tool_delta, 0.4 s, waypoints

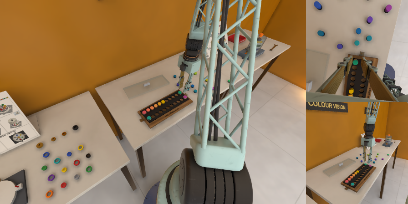R 222 710 758, -2 100 -1, 58 0 -81, 38. Camera 1645, 0 76 65, 100 0 0

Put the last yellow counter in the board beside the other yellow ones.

R651506497500502500500
